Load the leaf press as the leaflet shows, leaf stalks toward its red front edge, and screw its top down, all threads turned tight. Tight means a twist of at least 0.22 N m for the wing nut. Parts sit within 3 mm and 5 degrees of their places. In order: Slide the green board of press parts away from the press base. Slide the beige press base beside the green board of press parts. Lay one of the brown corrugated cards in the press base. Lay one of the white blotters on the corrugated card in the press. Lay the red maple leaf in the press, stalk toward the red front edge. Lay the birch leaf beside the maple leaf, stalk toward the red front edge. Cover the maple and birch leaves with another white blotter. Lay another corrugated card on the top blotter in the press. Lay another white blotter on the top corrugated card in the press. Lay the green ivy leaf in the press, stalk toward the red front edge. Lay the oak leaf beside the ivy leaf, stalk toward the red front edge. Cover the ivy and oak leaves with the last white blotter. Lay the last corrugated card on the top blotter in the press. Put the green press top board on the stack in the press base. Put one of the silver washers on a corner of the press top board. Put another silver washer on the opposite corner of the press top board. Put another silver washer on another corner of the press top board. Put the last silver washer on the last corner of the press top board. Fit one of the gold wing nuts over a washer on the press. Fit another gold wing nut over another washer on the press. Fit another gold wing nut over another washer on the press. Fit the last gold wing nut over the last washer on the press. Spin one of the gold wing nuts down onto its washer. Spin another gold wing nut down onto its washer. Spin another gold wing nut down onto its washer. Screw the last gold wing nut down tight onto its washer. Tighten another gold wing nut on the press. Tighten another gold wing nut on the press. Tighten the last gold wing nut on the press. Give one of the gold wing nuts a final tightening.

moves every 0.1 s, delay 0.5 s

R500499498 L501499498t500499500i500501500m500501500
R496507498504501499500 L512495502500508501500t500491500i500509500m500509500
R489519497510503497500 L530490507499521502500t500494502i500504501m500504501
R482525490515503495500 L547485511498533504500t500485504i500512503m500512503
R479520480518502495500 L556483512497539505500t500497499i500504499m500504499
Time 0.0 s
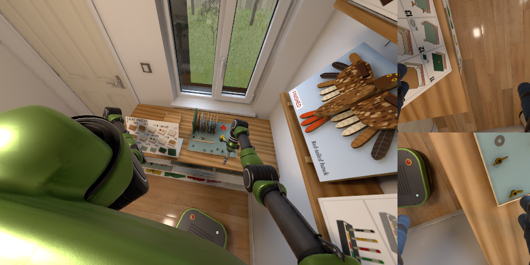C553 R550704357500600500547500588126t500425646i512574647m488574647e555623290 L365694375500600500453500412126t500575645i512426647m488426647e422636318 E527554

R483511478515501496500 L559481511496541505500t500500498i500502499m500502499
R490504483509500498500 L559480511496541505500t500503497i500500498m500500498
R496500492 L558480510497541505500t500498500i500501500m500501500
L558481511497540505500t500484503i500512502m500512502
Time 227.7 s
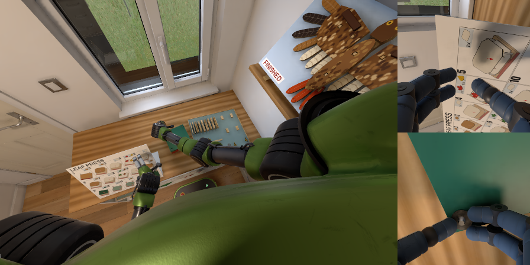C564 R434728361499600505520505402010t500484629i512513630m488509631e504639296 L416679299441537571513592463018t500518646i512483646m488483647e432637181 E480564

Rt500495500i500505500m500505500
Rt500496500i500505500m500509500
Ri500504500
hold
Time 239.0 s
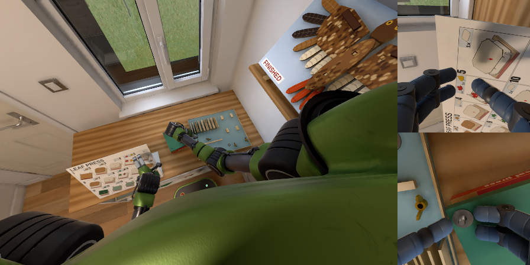C564 R480728346505600501402505481022t500480629i512519630m488519630e522648288 L416679299440537571513592463018t500518646i512483646m488483647e432637181 E480564

R528464515494505513500
R546473518493509515500
R563488515494514512500
R572502509496518506500
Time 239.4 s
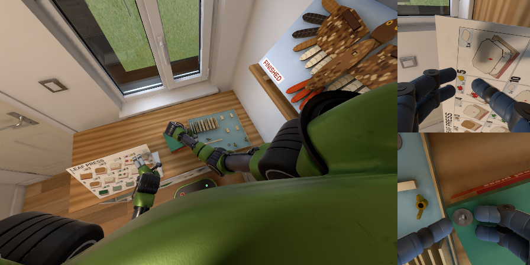C564 R480725346505600501402505481022t500480629i512519630m488519630e523648287 L416679299441537571513592463018t500518646i512483646m488483647e432637181 E480564

R575510501498520500500
R575515496499522496500
R575516492500523494500
R575516491500524493500
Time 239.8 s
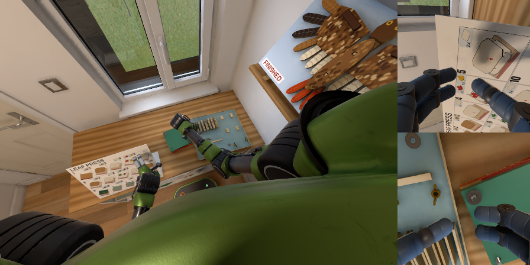C564 R489715351491599495401490487022t500480629i512519630m488519630e533651284 L416679299441537571513592463018t500518646i512483646m488483647e432637181 E480564

R575516488500524492500
R574518485500525491500
R571522482500525491500
R568528478501524491500
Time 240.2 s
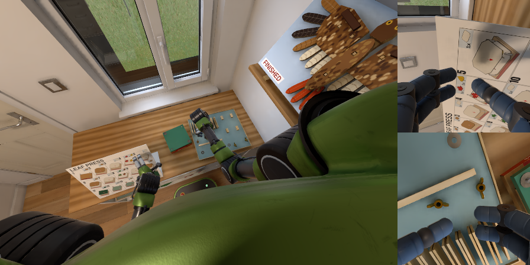C564 R517719351488599495402489514022t500480629i512519630m488519630e541652278 L416679299441537571513592463018t500518646i512483646m488483647e432637181 E480564

R554526480502520492500
R534517486
R514507494
hold
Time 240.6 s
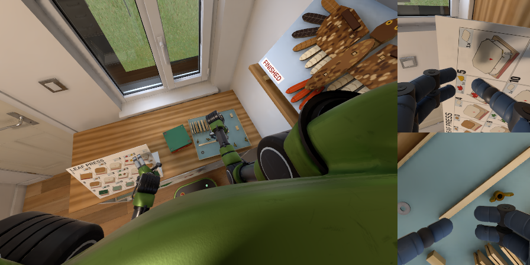C564 R539724348494600496407496538022t500480629i512519630m488519630e544653273 L416679299441537571513592463018t500518646i512483646m488483647e431637181 E480564

hold
hold
R502509500
R503517500500500499500
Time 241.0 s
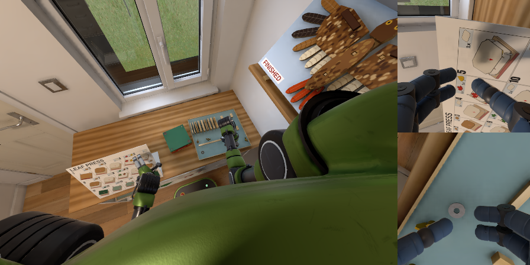C564 R555732342501600498417502556022t500480629i512519630m488519630e545653270 L416679299440537571513592463018t500518646i512483646m488483647e431637181 E480564

R503522500
R501519500
R500512499
hold
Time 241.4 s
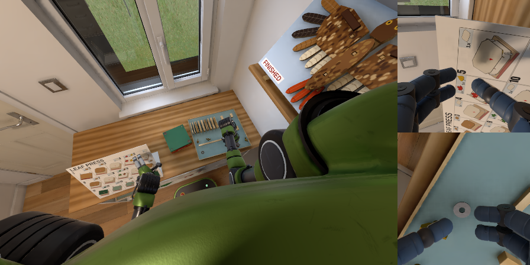C564 R556732342502600498417502556022t500480629i512519630m488519630e545653270 L416679299440537571513592463018t500518646i512483646m488483647e431637181 E480564

hold
hold
R500501499
R500502499
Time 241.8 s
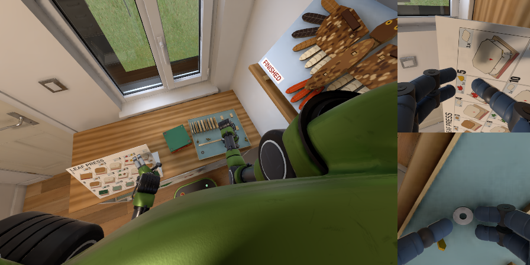C564 R556739342503600498417503556022t500480629i512519630m488519630e545653272 L416679299440537571513592463018t500518646i512483646m488483647e431637181 E480564

Rt500499501
hold
Rm500501500
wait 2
Rt500504501i500495501m500496501
Ri500495500
Rm500495500
Rt500505500i500495500m500495500
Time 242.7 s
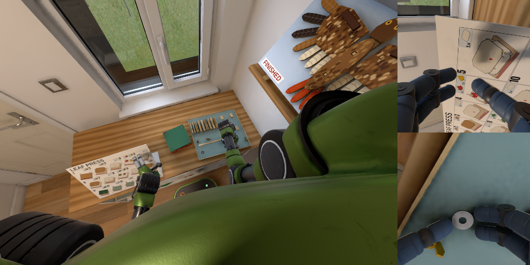C564 R556739342503600498417503556022t500480629i512519630m488519630e545653273 L416679299440537571513592463018t500518646i512483646m488483647e431637181 E480564

R500502500t500505500i500495500m500495500
Ri500495500m500495500
Rt500500501i500499500m500499500
Rt500502499i500498499m500498499
Rt500503498i500498498m500498498
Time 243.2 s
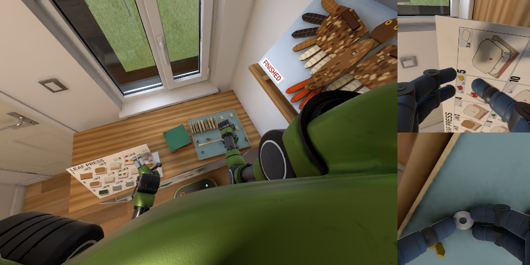C564 R556739342503600498417503556014t500484629i512514630m488515631e545653273 L416679299440537571513592463018t500518646i512483646m488483647e431637181 E480564

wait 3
R500499500
R500495500
R500484500
R498473501500498500500
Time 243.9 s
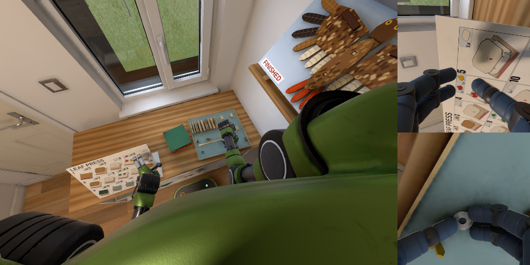C564 R556739342503600498417503556011t500485629i512513630m488513631e545653273 L416679299440537571513592463018t500518646i512483646m488483647e431637181 E480564

R484467508500487500500
R466467517499475500500
R448471526499467500500
R438477530499465500500
R433482532499466500500
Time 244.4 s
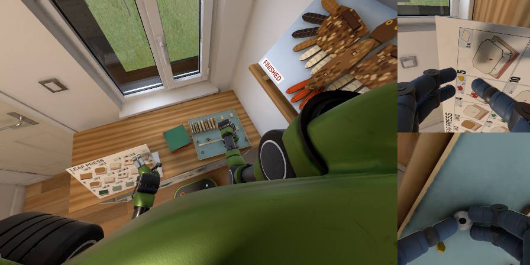C564 R556735342503600498417503556011t500485629i512513630m488513631e545653271 L416679299440537571513592463018t500518646i512483646m488483647e431637180 E480564

R431484532500467500500
R430485531500468501500
R430485530500468501500
R430485530500469501500
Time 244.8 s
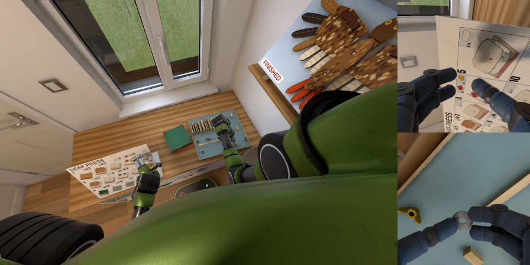C564 R542725349504600498404504527011t500485629i512513630m488513631e544653273 L416678299440537571513592463018t500518646i512483646m488483647e431637181 E480564

R429486530500469500500
R429488529501469500500
R428490527501469500500
R427496524501469501500
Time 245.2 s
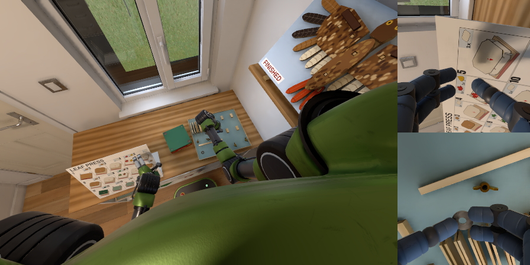C564 R519720360504600499401504490011t500485629i512513630m488513631e538652283 L416679299440537571513592463018t500518646i512483646m488483647e431637181 E480564

R427503521501469501500
R428514514502470501500
R433521508502473501500
R453519502501481501500
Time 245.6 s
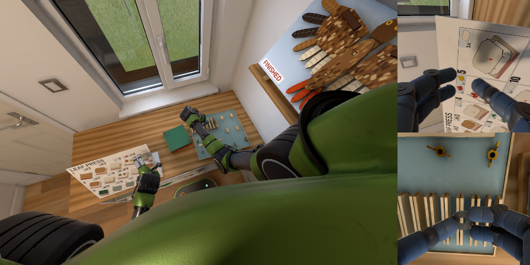C564 R495716370505600501411505455011t500485629i512513630m488513631e527648293 L416679299440537571513592463018t500518646i512483646m488483647e432637181 E480564

hold
hold
hold
hold
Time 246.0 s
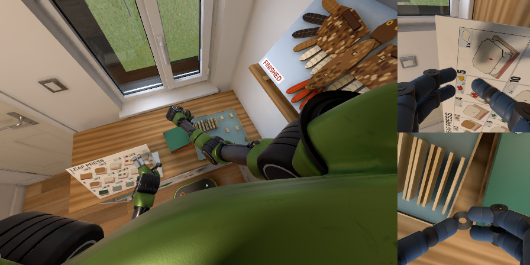C564 R469721377504600504434506425011t500485629i512513630m488513630e514641301 L416679299440537571513592463018t500518646i512483646m488483647e432637180 E480564

hold
hold
R499502500
R499504499
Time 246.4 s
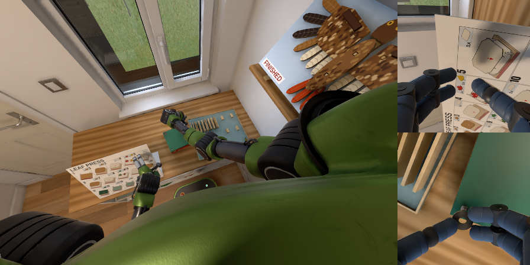C564 R465722377504600504438506422011t500485629i512513630m488513630e510639303 L416679299440537571513592463018t500518646i512483646m488483647e432637180 E480564

R499506499
R501508499
R501508499
R501508499
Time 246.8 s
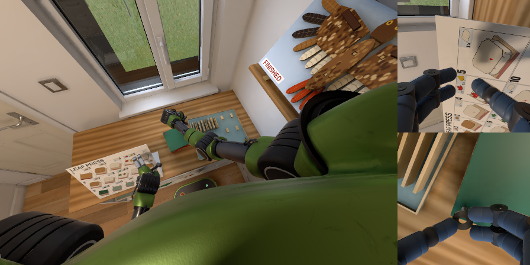C564 R465723377503600504438505422011t500485629i512513630m488513630e510639303 L416679299441537571513592463018t500518646i512483646m488483647e432637180 E480564

R500508499
R501508499
hold
hold
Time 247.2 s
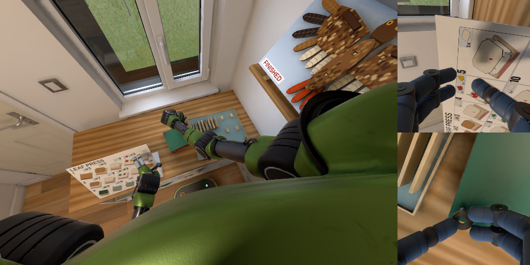C564 R465725377504600504438505422011t500485629i512513630m488513630e509638304 L416679299440537571513592463018t500518646i512483646m488483647e432637180 E480564

hold
Ri500499500
hold
Rt500502499i500499500m500499500
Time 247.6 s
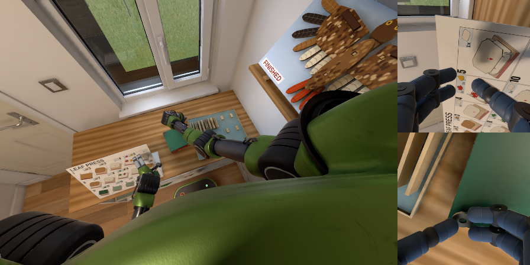C564 R464728377503600504438506422009t500486629i512512629m488511629e507636306 L416679299441537571513592463018t500518646i512483646m488483647e432637181 E480564

Ri500499500
hold
hold
hold
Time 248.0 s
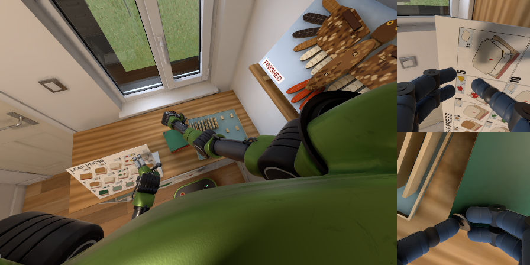C564 R465728377503600504438505422007t500487628i512511629m488511629e508636305 L416679299440537571513592463018t500518646i512483646m488483647e432637180 E480564

hold
Rt500499500i500503501m500503501
Rt500495501i500507501m500507501
Rt500493501i500509501m500509501
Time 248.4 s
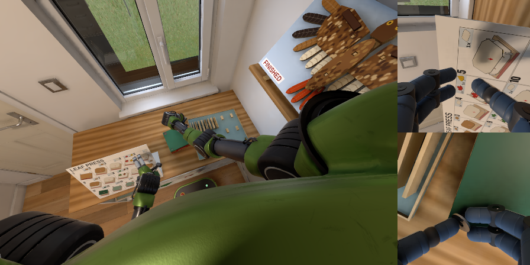C564 R465728377503600504438505422006t500487628i512510629m488510629e508636305 L416679299440537571513592463018t500518646i512483646m488483647e432637180 E480564

hold
hold
hold
hold
hold
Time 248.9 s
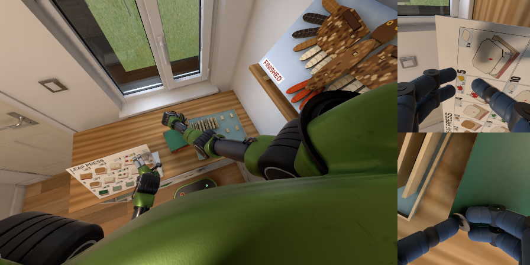C564 R465728377503600504438505422015t500483629i512515630m488515630e508637305 L416679299440537571513592463018t500518646i512483646m488483647e432637180 E480564

hold
hold
hold
hold
hold
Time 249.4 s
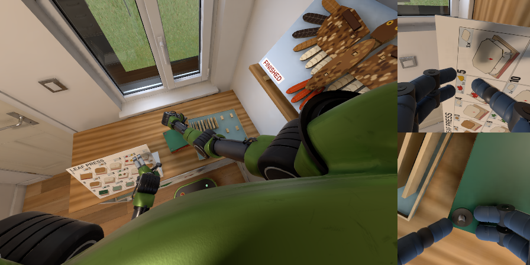C564 R465728377503600504438505422023t500480629i512519630m488519630e508636305 L416679299441537571513592463018t500518646i512483646m488483647e432637180 E480564

hold
R502499499
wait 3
R501489500
R501478500500501501500
R502465499500508503500
R504458498500517506500
R507460496500528509500
R510467495500535512500
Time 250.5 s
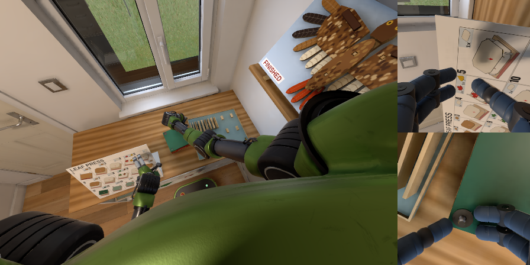C564 R465728376503600504438505422023t500480629i512519630m488519630e508637305 L416679299440537571513592463018t500518646i512483646m488483647e432637180 E480564

R513477493500539513500
R515486491500540514500
R517493490500541514500
R518498489500541513500
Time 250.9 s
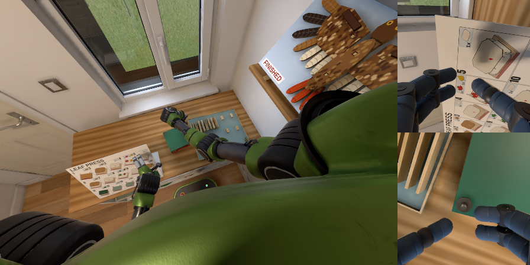C564 R466715376498600505426502432023t500480629i512519630m488519630e513640302 L416679299441537571513592463018t500518646i512483646m488483647e432637180 E480564

R519501488500541513500
R520504487500541513500
R520506487500541513500
R520507486499542512500
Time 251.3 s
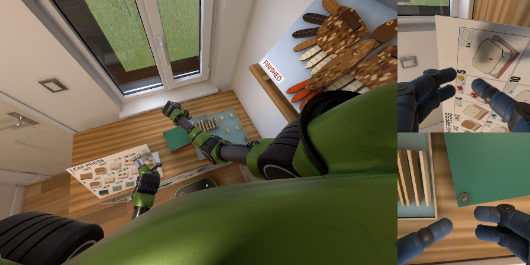C564 R470709374485598509405488472023t500480629i512519630m488519630e518643299 L416679299441537571513592463018t500518646i512483646m488483647e432637180 E480564

R520508486499542512500
R520508485498542511500
R520507485498542511500
R520506484497542510500
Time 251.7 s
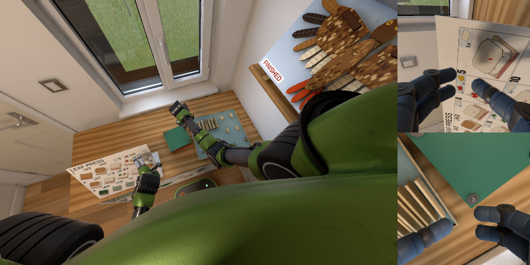C564 R475710370477595519405473518023t500480629i512519630m488519630e525647295 L416679299441537571513592463018t500518646i512483646m488483647e432637180 E480564

R520504483496542509500
R520503482495542509500
R519502481494542508500
R519502481493542508500
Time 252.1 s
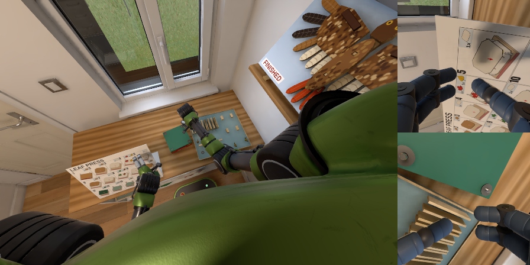C564 R482713366477593529429463560023t500480629i512519630m488519630e531650289 L416679299441537571513592463018t500518646i512483646m488483647e432637181 E480564

R519501479493542507500
R519501477493542507500
R517501474494542507500
R516502473494542507500
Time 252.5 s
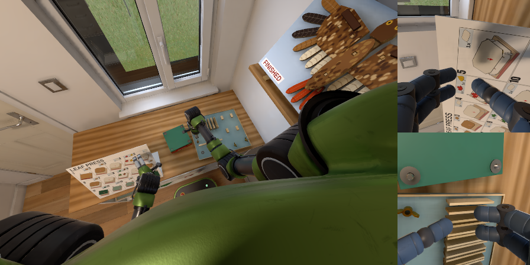C564 R489714359484592535476462589023t500480629i512519630m488519630e537652282 L416679299440537571513592463018t500518646i512483646m488483647e432637181 E480564

R514504472494542507500
R513505472493542507500
R512507473492542507500
R511508474491542507500
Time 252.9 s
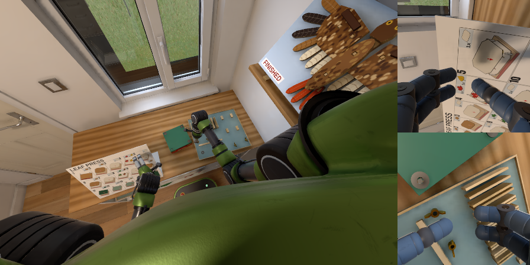C564 R494715353493594534518468593023t500480629i512519630m488519630e542653274 L416679299440537571513592463018t500518646i512483646m488483647e432637181 E480564

R511511474490542507500
R511514475490541507500
R511519475489541508500
R511523477489541508500
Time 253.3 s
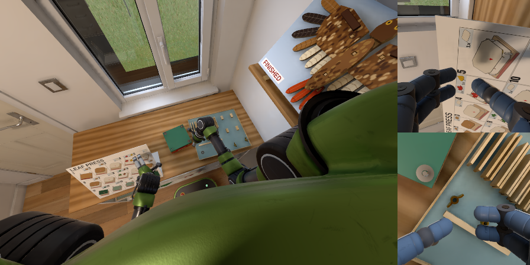C564 R499716344501596528562478575023t500480629i512519630m488519630e547653264 L416679299440537571513592463018t500518646i512483646m488483647e432637181 E480564

R511529477488541508500
R511533479488538508500
R509526484491527506500
hold
